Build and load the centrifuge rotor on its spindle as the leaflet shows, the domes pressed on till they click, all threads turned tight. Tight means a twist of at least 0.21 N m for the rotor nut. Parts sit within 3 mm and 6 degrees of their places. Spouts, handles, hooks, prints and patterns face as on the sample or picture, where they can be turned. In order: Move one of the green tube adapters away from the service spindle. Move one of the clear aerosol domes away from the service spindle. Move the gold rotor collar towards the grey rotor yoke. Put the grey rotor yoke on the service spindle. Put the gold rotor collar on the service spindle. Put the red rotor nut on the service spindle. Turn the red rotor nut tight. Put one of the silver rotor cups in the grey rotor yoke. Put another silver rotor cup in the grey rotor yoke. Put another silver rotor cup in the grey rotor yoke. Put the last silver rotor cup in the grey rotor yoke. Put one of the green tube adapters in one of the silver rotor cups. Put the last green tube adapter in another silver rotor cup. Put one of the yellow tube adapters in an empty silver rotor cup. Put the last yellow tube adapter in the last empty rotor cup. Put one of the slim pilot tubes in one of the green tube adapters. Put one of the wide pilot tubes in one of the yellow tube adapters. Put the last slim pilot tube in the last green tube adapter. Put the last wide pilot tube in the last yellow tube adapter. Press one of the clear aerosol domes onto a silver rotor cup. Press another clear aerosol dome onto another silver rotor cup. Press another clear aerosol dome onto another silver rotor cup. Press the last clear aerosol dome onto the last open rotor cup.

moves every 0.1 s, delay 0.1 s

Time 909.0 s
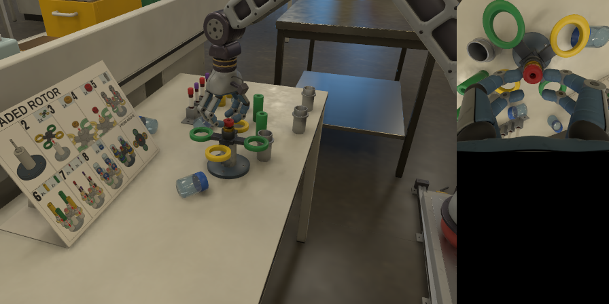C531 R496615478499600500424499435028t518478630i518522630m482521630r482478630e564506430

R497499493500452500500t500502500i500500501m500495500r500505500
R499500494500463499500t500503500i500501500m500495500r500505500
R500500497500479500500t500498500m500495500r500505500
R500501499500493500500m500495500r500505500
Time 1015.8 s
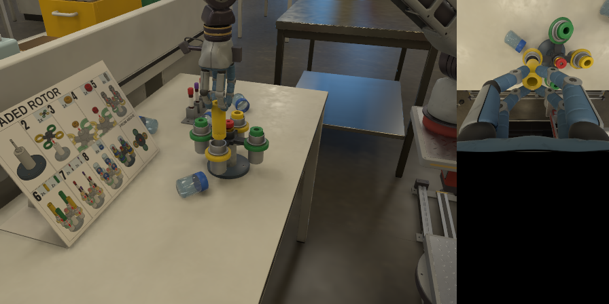C531 R493591456499600500532500595008t519488645i518512646m482510645r482488646e584518481

Ri502482492m502487494r502517492
R500501500i502482491m502487494r502517492
R499504500500500501500i502482491m502487494r502517492
R498508500i502482491m502487494r502517492
R499510500499500501500i502482491m502487494r502517492
R500513500i502482492m502487494r502517492
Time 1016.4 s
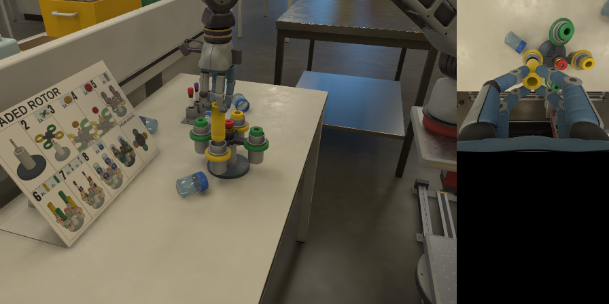C531 R493592456499600500532501595008t519488645i518512646m482510645r482488646e584519481

R500514500i502482492m502487494r502517492
R500518500i502482492m502487494r502517492
R500522501i502481491m502487494r502517492
R500526501i502481491m502487494r502517492
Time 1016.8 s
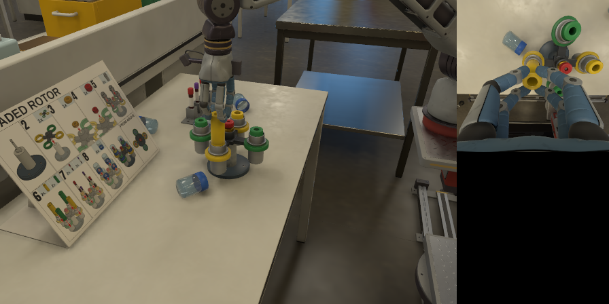C531 R493600456498600499532502595008t519488645i518512646m482510645r482488645e583520481

R500528500i502481491m502487494r502517492
R500527500i502482491m502487494r502517492
R499522500i502482491m502487494r502517492
R500515500i502482491m502487494r502517492
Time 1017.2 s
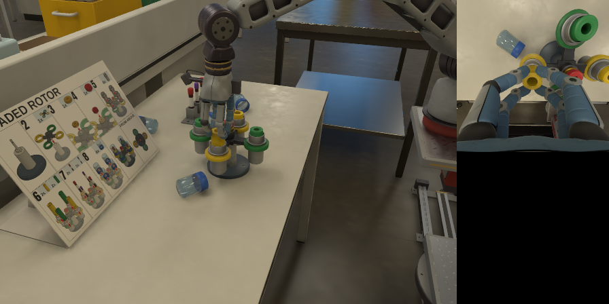C531 R493612456498600499532501595008t519488645i518512646m482510645r482488645e581523480

R500508500i502482492m502487495r502517493
Ri502482492m502487495r502517493
Ri502482492m502487494r502517492
Ri502482492m502487494r502517492
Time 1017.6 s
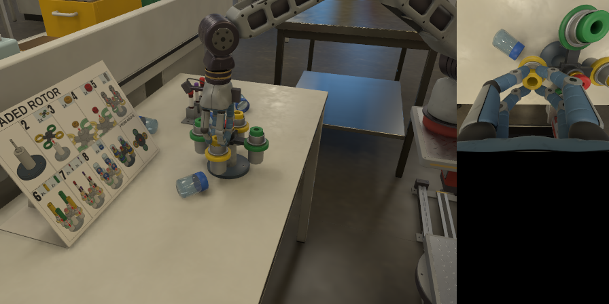C531 R492614456498600499532502595008t519488645i518512646m482510645r482489645e581523480

Rt499509496i502486494m502490496r502513494
Rt500503499i501495499m501496499r501504499
R500501500t500499500i500501500m500501500r500499500
hold
Rm500501500
Rt499500500i500501500m500501500r500499500
Rt499497500i500503500m500503500r500497500
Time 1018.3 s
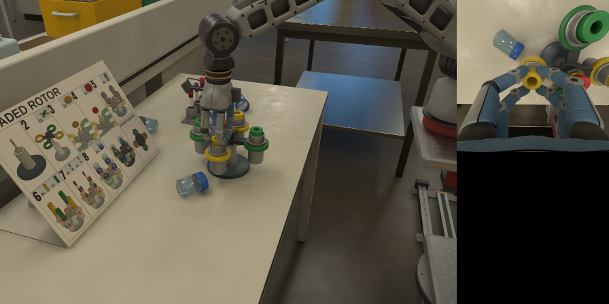C531 R492614456498600499532502595012t520486646i518514646m482512645r482487646e581523480

Rt499492500i500508500m500510500r500491500
Rt499489500i500511501m500515501r500488501
Rt499490500i500511501m500515501r500487501
R500499500t500499501i500502501m500505501r500497501
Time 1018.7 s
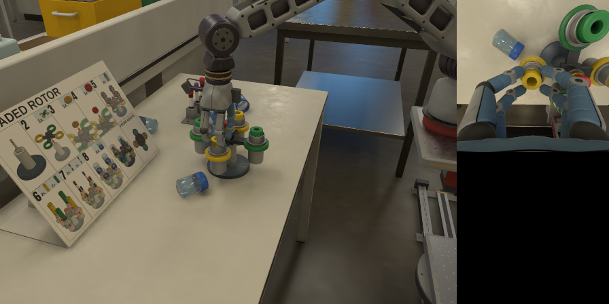C531 R492615456498600499532502595033t518475646i518524646m482524646r482476646e581523480

R500492500t500503500i500498500m500498500r500502500
R500484501t500504500m500495500r500504500
R499480510500499500500t500502500i500498500
R497481522500497499500
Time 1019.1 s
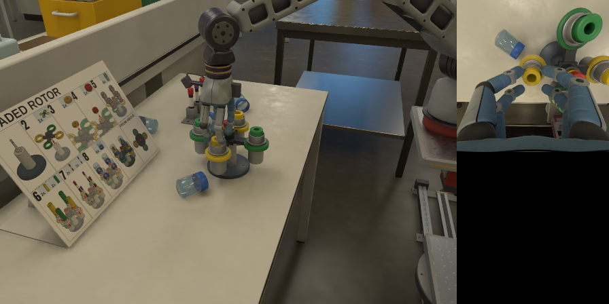C531 R492609457498600499531502595028t518478646i518522647m482522646r482478646e582521481

R495485536500492498500
R494490546500487497500
R494493550500481497500
R494496549500475496500
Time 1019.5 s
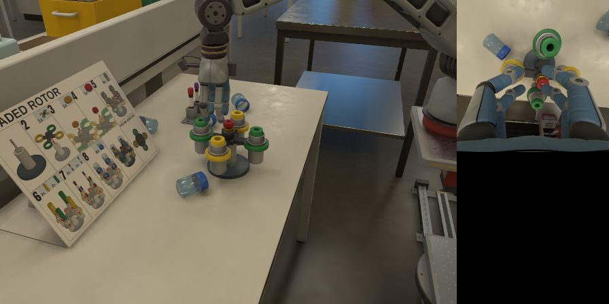C531 R490604476502600499513501599027t518478646i518522647m482521646r482478646e581520490

R494498548500473495500
R494499546501472495500
R495499545502472495500
R495500544502472495500
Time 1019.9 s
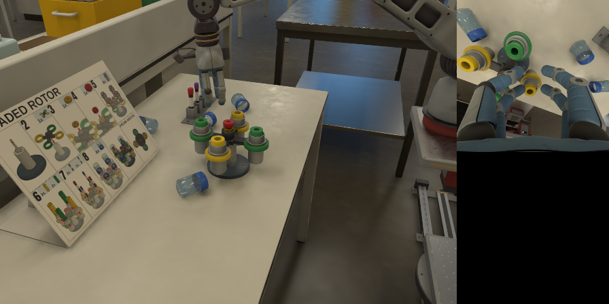C531 R489603496509600502472501596027t518478646i518522647m482521646r482478646e576526499

R494501545502472496500
R494501544503472496500
R495501544503472496500
R495502544503472496500
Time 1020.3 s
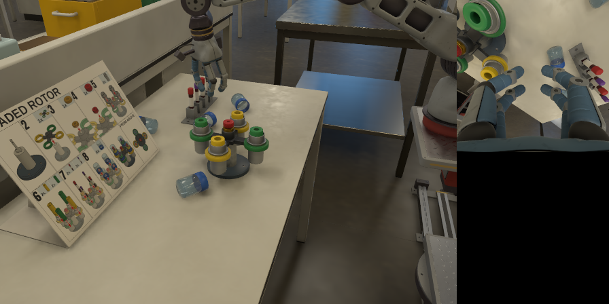C531 R487604516513599510435501576027t518478646i518522647m482521646r482478646e573532506

R495502545504472497500
R495503543505471497500
R495502544505471498500
R495504544504472499500
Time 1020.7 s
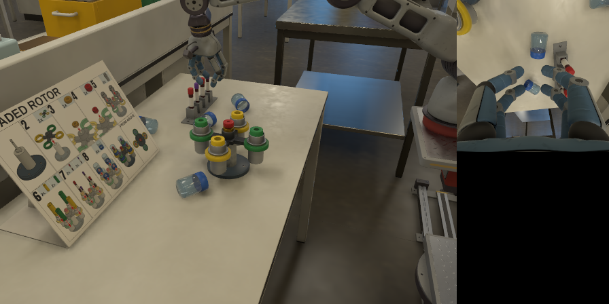C531 R485605536510597521409500541027t518478646i518522647m482521646r482478646e572534513

R495503544505472499500
R495503544505472499500
R496504544505472500500
R496505545505472500500
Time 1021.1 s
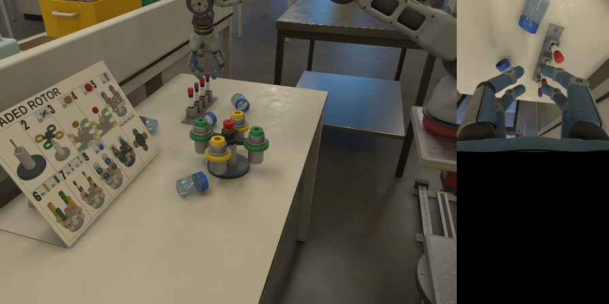C531 R483606553502596529400500506027t518478646i518522647m482521646r482478646e574532518

R496505546505473501500
R495506549504474501500
R495505550503479501500
R495508549502485501500
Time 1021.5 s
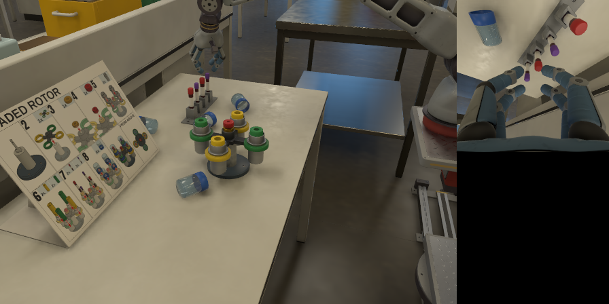C531 R481609577487593533407500464027t518478646i518522647m482521646r482478646e578530530

R496507539502491501500
R497507527501496501500
R498505514
hold
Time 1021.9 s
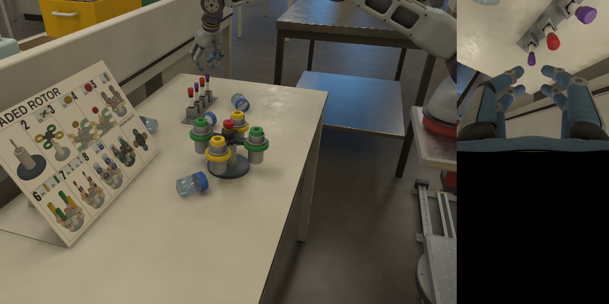C531 R480611590483593533410500456027t518478646i518522647m482521646r482478646e577535536

hold
hold
hold
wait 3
R500510500
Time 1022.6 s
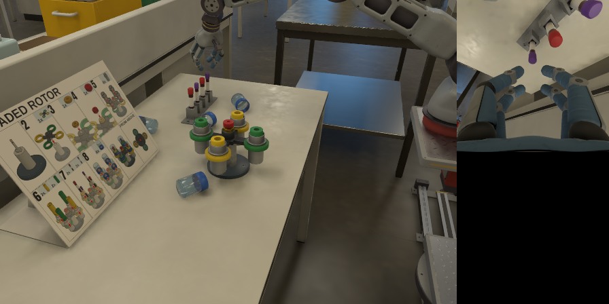C531 R480611590483593534410500456027t518478646i518522647m482521646r482478646e577535536

R500519499t500501500i500498500r500501500
R501521499t500505500i500495500m500496500r500504500
R500514499i500495500r500504500
R500508499t500505500i500495500r500504500
